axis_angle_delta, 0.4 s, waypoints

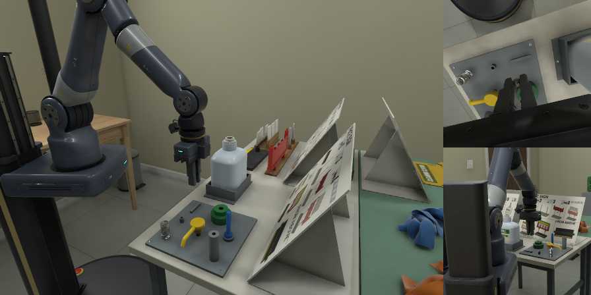R 465 -128 116, 0 0 -100, 43 90 0, 12. Camera 558 -749 450, -2 93 -35, 100 2 0

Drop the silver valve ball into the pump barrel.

position: 6.5 9.5 9.3; rotation: 0.97 0.21 0.07 0.3; gripper: 0.0
